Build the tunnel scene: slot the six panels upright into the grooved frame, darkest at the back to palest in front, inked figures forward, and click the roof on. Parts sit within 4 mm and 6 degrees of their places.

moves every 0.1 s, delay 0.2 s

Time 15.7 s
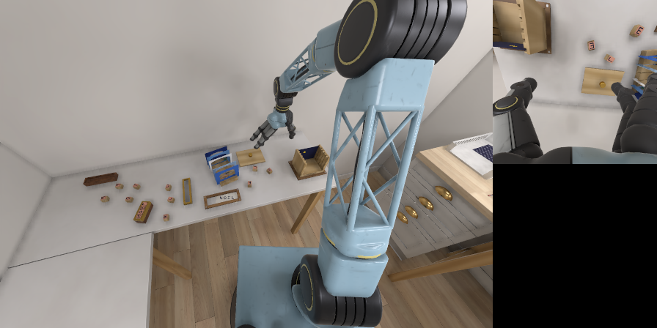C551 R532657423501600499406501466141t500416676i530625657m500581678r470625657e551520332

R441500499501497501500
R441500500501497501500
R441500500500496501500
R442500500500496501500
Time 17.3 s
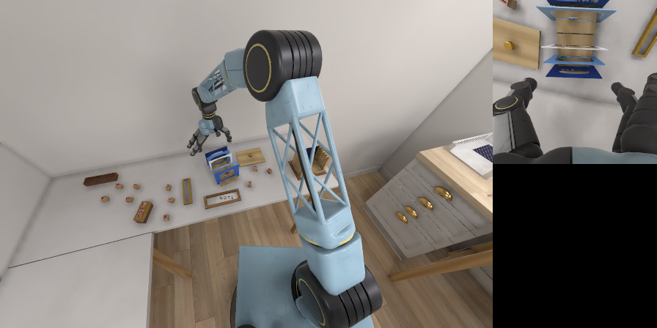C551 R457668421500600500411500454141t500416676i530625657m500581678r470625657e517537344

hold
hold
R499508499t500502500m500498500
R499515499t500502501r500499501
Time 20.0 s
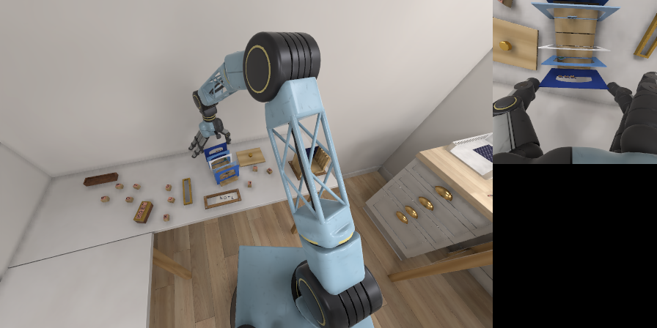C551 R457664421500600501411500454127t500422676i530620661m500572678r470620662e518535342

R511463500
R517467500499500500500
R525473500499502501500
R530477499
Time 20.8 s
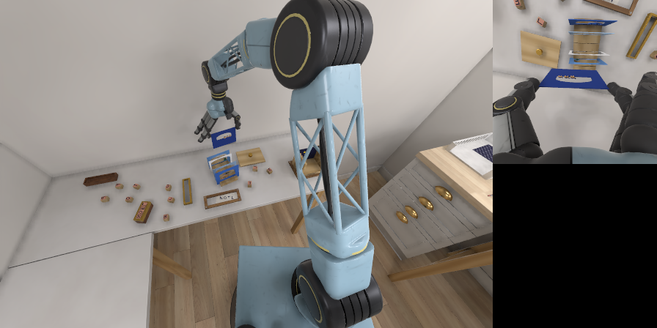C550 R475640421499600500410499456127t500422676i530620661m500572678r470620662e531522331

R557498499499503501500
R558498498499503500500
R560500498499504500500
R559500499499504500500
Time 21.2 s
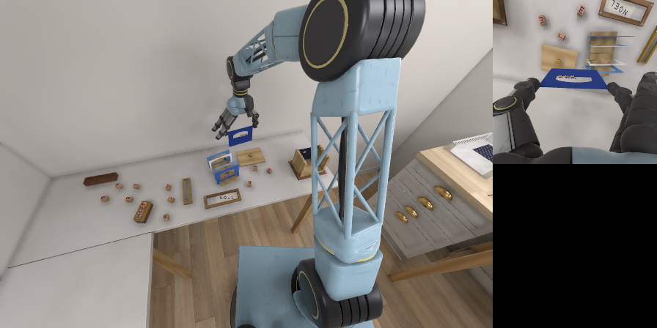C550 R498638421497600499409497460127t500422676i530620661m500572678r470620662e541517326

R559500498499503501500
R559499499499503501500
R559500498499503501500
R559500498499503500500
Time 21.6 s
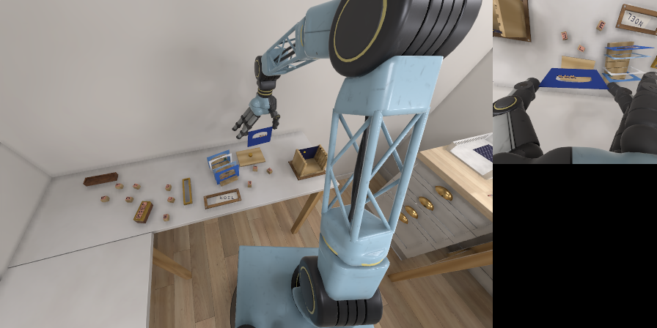C551 R522638420496600498407495464127t500422676i530620661m500572678r470620662e550515322

R559500499499503500500
R559499499500503501500
R559500498500503501500
R559500498499503500500
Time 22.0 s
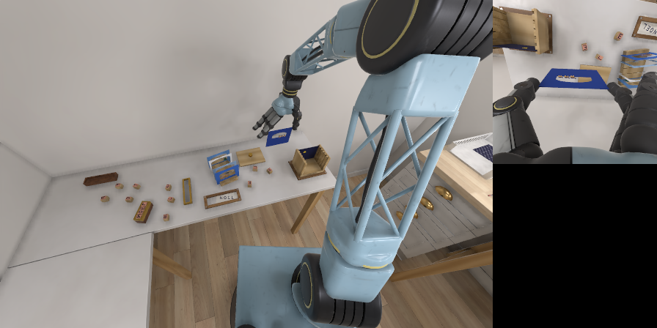C550 R546638420494600498406494468127t500422676i530620661m500572678r470620662e558514321

R559501498499503500500
R558502499500503500500
R555504499500502500500
R549507499500502500500
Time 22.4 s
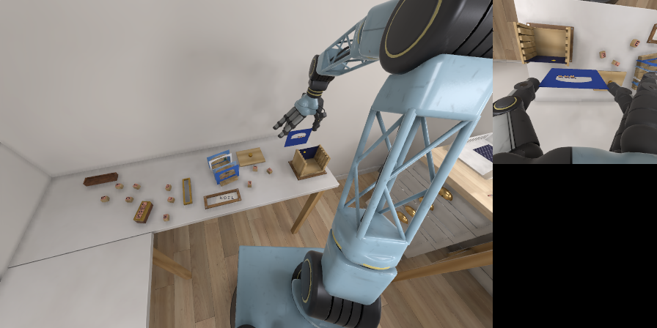C551 R570639420493600497404493472127t500422676i530620661m500572678r470620662e566514320

R535512500
R522514499e506505508
R509509499
R502504500
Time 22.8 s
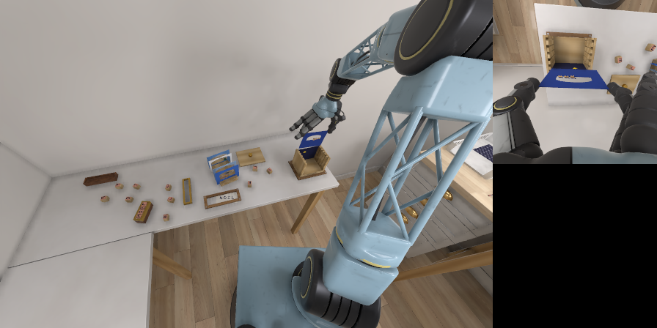C551 R585643420493600497404492474127t500422676i530620661m500572678r470620662e572516323

hold
hold
hold
R500502499
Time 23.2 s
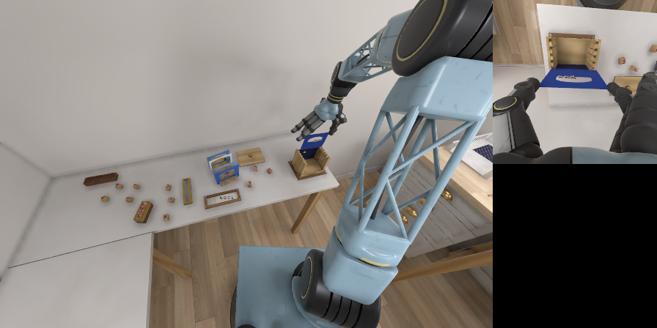C551 R586644420493600497404493474127t500422676i530620661m500572678r470619662e572517323

R501504499501500501500
R501506500
R501506500
R500506500
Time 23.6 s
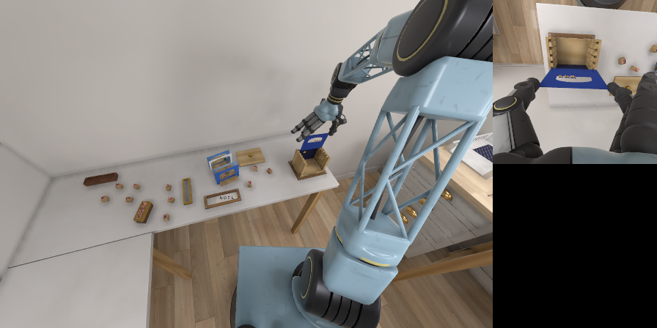C551 R587646419492600498404492473127t500422676i530620661m500572678r470619662e572517324

R501505500
R502504500
R501504500500500499500
R498504500501500497500
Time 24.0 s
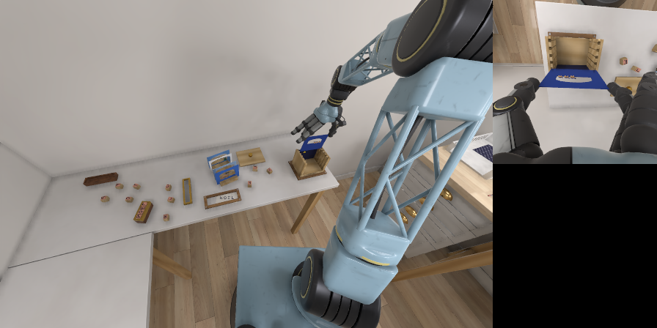C550 R587648420492600498404492473127t500422676i530620661m500572678r470619662e573518325

R496504499501500496500
R496504498501500496500
R497505499501500497500
hold
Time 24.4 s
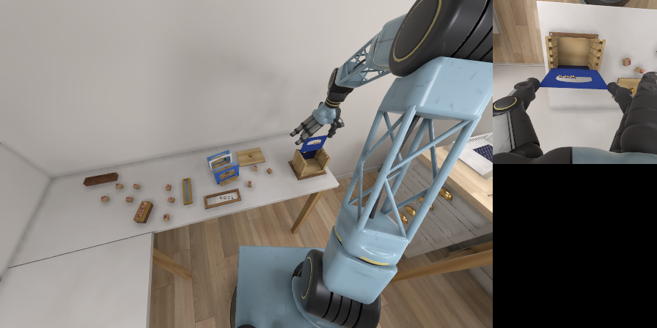C550 R586650419497600499404496474127t500422676i530620661m500573677r470619662e571517324

R499502499500500499500
hold
R500500500
hold
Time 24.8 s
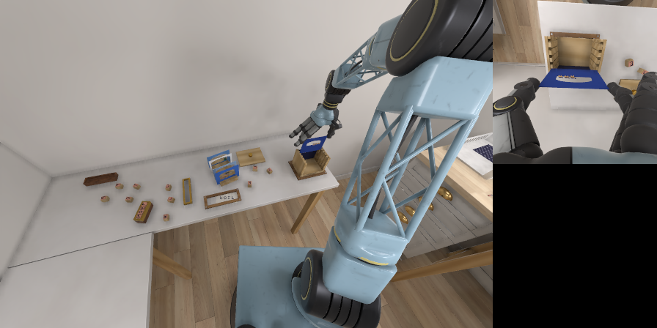C550 R585651419498600500404498473127t500422676i530620661m500573677r470619662e570517325

R500505500500500499500
R498512499
R498519499500500499500
R499524499500500499500
R500526499
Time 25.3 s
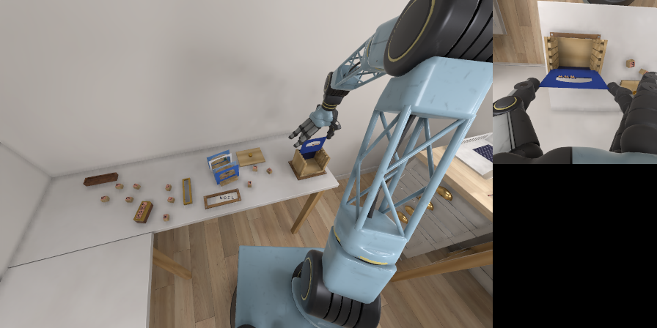C550 R585654419499600500404499474127t500422676i530620661m500573677r470619662e570518326

R500527499
R500523500
R500518500i500502498
R500510500t500501500i500501499m500499500r500501499
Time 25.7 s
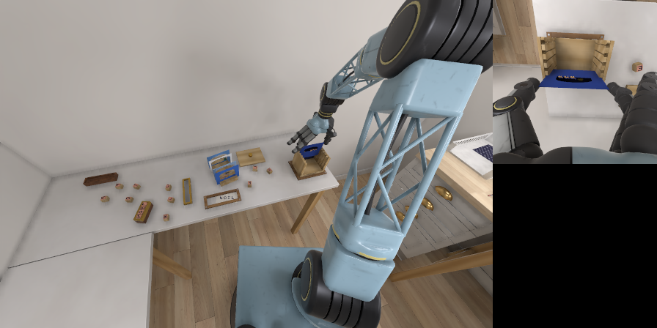C551 R585664419500600499404500474127t500422676i530620661m500573677r470619662e571522332

R500504500t500499500i500501500m500501500r500501500
hold
Rt500499500m500501500r500501499
Rt500498500i500501500m500501500
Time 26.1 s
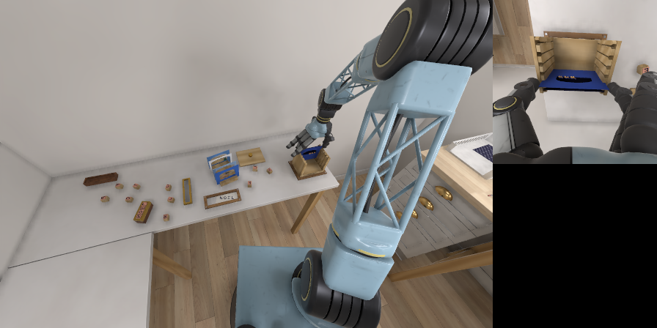C550 R585668419500600499404500474128t500421676i530619662m500573677r470619662e571523333

Rt500497500i500501500m500503500
Rt500494500i500502499m500508500r500502499
Rt500496500i500503498r500503497
Rt500498500i500504497r500503497
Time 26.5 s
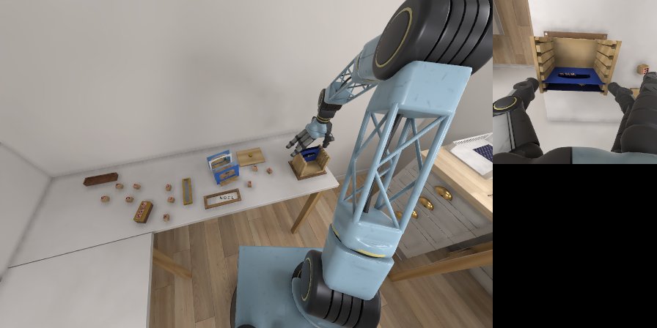C550 R585668419500600500404500473133t500419676i530620661m500575677r470620661e571523333

Rt500501500r500503497
Ri500502498
Ri500501499
Ri500502498
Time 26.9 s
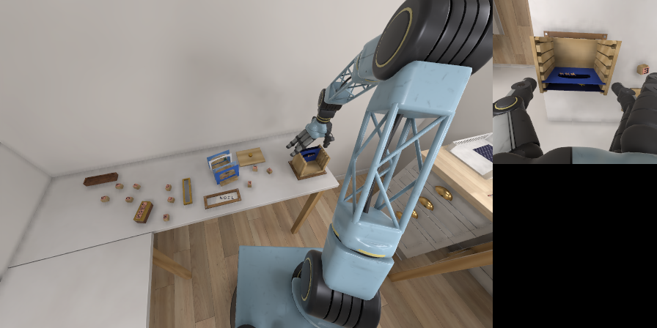C551 R585668419500600500404500473142t500416676i530623658m500582677r470620662e571523333

Ri500503497m500499501r500505496
hold
hold
R498489499i500504496
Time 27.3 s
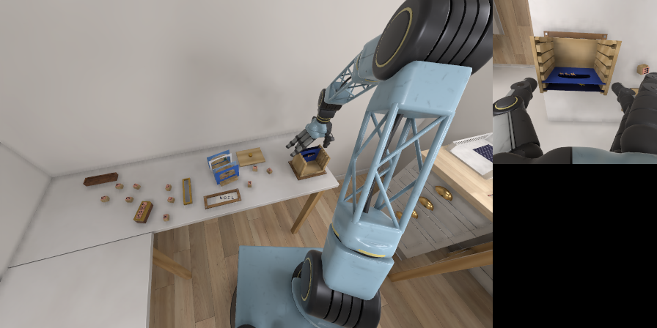C551 R585668419500600500404500473141t500417676i530622660m500581678r470623658e571523333

R495479498
R485474496
R474479493500499500500
R461486490500498500500i500503497
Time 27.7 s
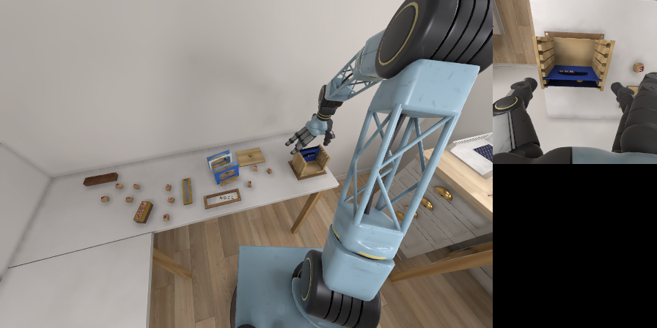C550 R583662418500600500404500474141t500417676i530622660m500581678r470625657e570520329

R452492486499498500500
R446497486499497500500
R443500486500497500500i500505496
R443500485500497500500e476493491
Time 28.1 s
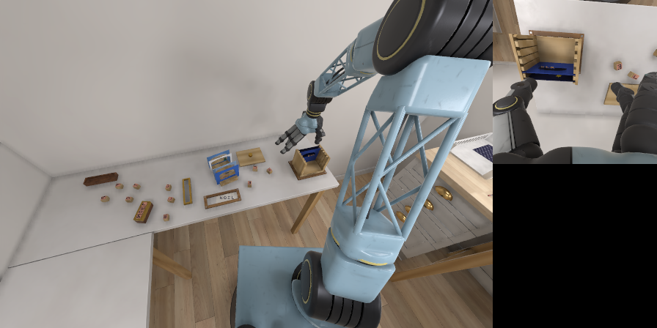C550 R564657413500600500404500471141t500417676i530621660m500581678r470625657e562515323

R443499484500497500500i500504497e477494491
R443499485500496501500i500501499e479496492
R444500485500496501500
R444500485499496501500
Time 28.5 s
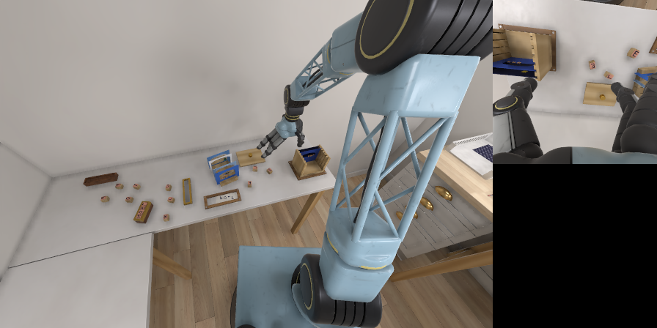C551 R541657407501600500406501466141t500417676i530626656m500581678r470625657e553513319

R443500485499497500500
R443500485500497500500
R443500485500497501500
R443499485500496501500
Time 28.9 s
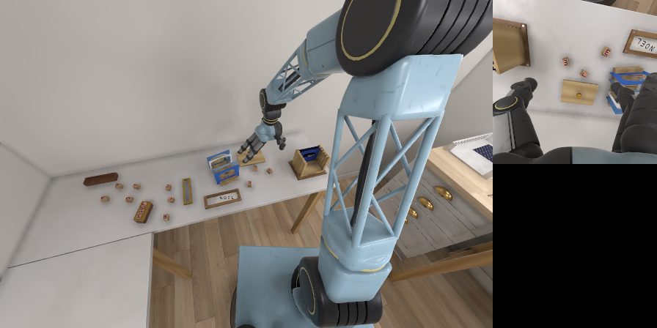C551 R518658400501600500408501462141t500417676i530623658m500581678r470625657e545512317

R444500485500496501500
R444501485500497500500
R444501485500497500500
R447504487500497501500
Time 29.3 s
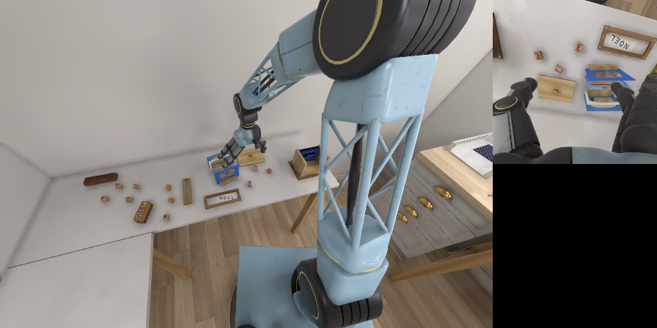C550 R495657393500600500409500457141t500417676i530623659m500581678r470625657e537513317

R454509488500497501500
R467515491
R480520495
R492523498500499501500
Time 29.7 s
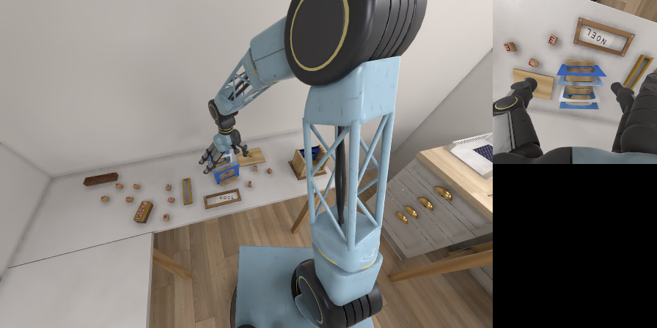C550 R476661388501600500411500454141t500417676i530623659m500581678r470625657e529515319

R498521499
R500514499
R501505500500500500500
R501500500
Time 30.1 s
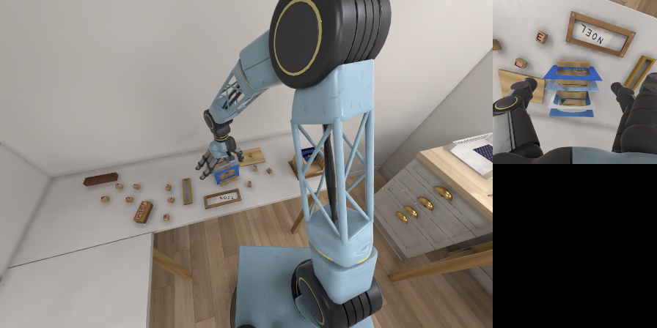C551 R474669387500600500411500453141t500417676i530623659m500581678r470625657e527519324

hold
R500501500t500502501m500499500
R501508501i500501499r500499501
R502515501r500498502
R502517501t500502500i500502498m500498500r500499500
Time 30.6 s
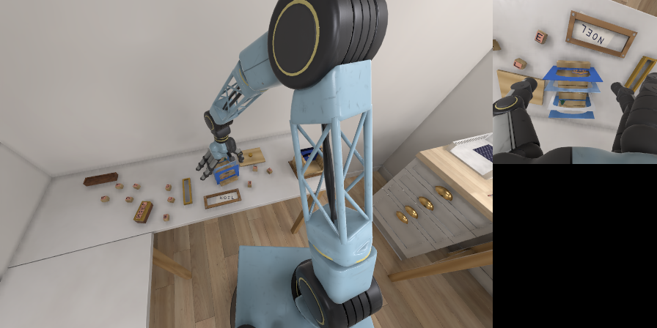C550 R474669388500600500411500454140t500417676i530623659m500580678r470625657e526519325

R501514500t500501500i500501498m500499500r500499500e493505505
R501508499i500501499r500499500
Ri500503497r500503497
Ri500503497m500499500r500504496
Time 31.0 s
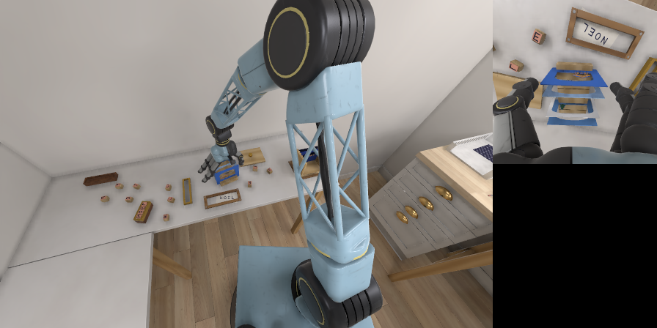C550 R474676388500600500411500453136t500419676i530621660m500579678r470620661e524521327

Ri500504496r500506495
Rt500504500i500504496m500496500r500506495
hold
R500500500m500496500
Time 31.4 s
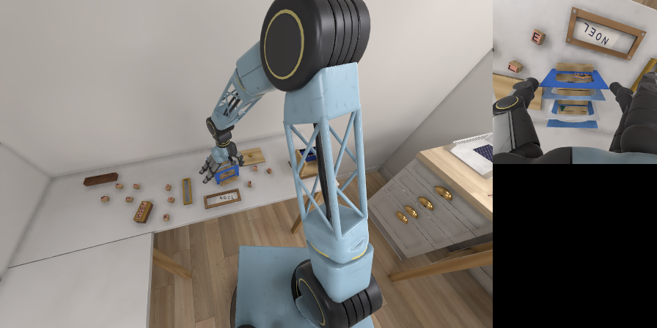C550 R475676388500600500411500453135t500419676i530620661m500578678r470620661e524521327

Rt500503500m500496500
Rt500498500m500500499
Ri500504496m500501500r500499501
Ri500503497
Rt500502500m500498501r500498502
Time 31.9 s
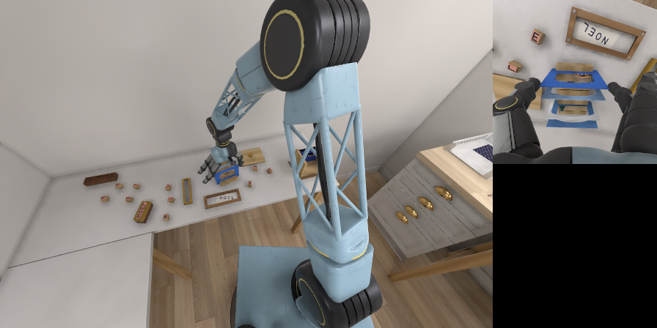C551 R475676388500600500411500453129t500422676i530620661m500574678r470625657e524521327

hold
Ri500506494m500499500r500501499
hold
Ri500506495r500501499
Ri500505496m500499500r500499500
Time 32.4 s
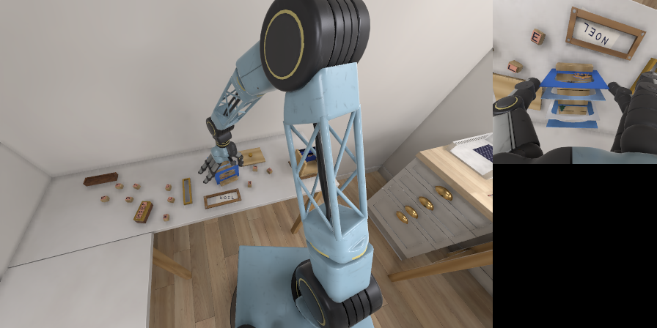C551 R475676388500600500411500453128t500423676i530618662m500574678r470623658e524521327

R500493500i500503497
R500483500m500498500
R500469500
R501459500i500499501
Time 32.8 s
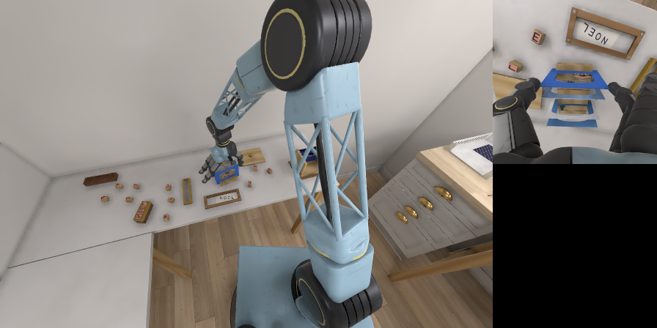C551 R475673388500600500412500453128t500423676i530622660m500574678r470618663e525520326

R502455500r500505496
R504456501
R509461502
R515466504
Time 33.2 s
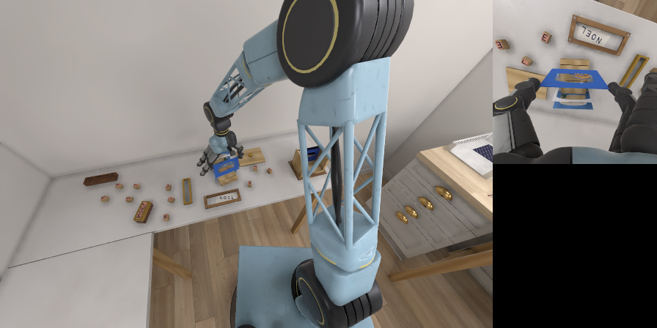C550 R475656388500600500412500453128t500423676i530621660m500574678r470620662e530514317

R522472505499501500500
R527476506499502500500
R533481508499503501500
R538484509500503501500
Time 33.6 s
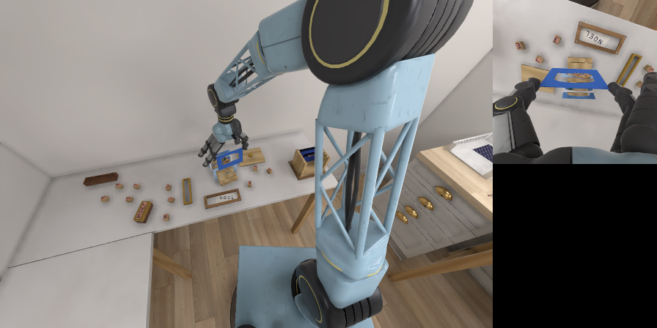C550 R483644390500600500411500454128t500423676i530621660m500574678r470622660e536510310

R546489511500503501500
R551493511499503500500
R554497512499503501500
R556498513499503501500
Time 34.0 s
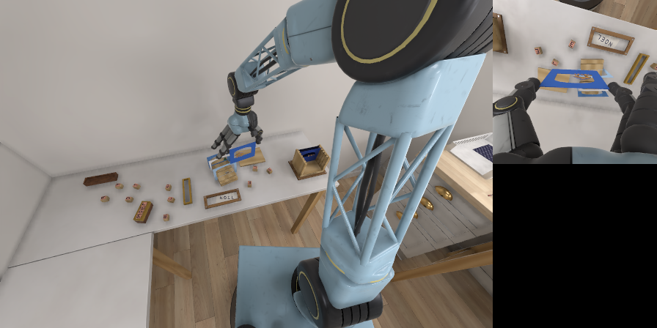C550 R501639394498600499409498458128t500423676i530621660m500574678r470622660e543507306

R557499512499504500500
R557500513499504500500
R557501513500504501500
R558500513500504501500
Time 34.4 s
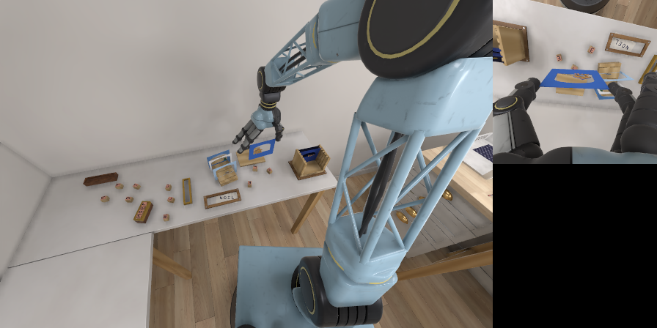C550 R524638400497600498407496463128t500423676i530621661m500574678r470622660e550507306

R557499512500504501500
R556500513499503500500
R557500513499503500500e512505510
R558500513500503500500
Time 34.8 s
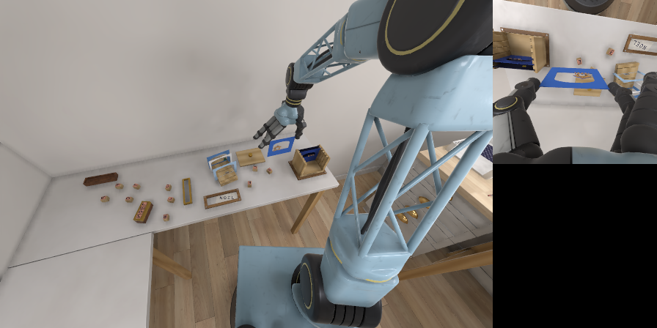C550 R547638405495600497406494468128t500423676i530621661m500574678r470622660e556508309

R557500513500503500500
R557501512500503500500
R554505512500503501500
R550507511
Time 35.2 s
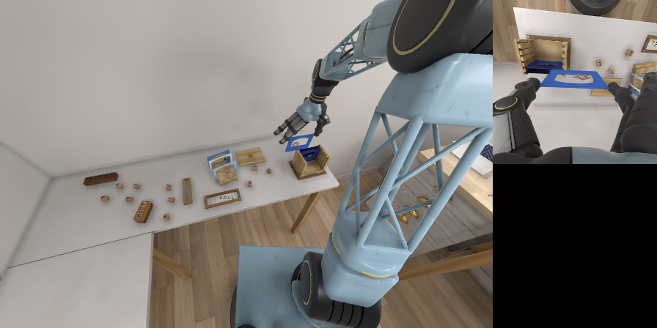C550 R570638411494600497404493471128t500423676i530621661m500574678r470622660e563511314

R538510509500502500500
R524513506
R511512502
hold
